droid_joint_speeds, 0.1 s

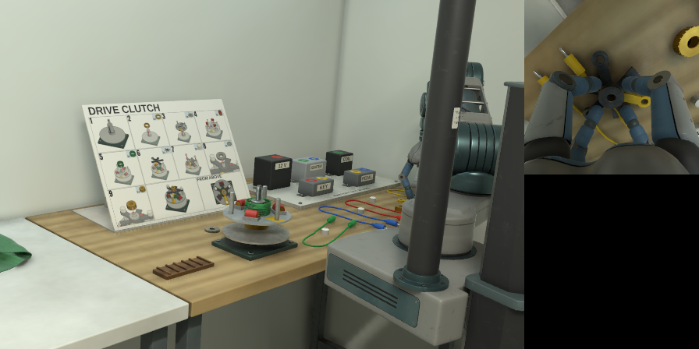R joints 69 -31 56 60 0 64 -61, 523 -471 843, 1 -1 -100, 92 39 0, 49, tips 0 -34 158, 34 0 157, 0 34 157, -33 0 157. Torso joints 564. Base. Camera -764 976 1315, 80 -55 -23, -55 -83 7

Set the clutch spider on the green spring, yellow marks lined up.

[0.00, 0.00, 0.00, 0.00, 0.00, 0.00, 0.00, 0.76, 0.000, 0.000, 0.000, 0.000, 0.000, 0.000, 0.000, 0.000, 0.000, 0.000, 0.000, 0.000, 0.000, 0.000, 0.000, 0.00]
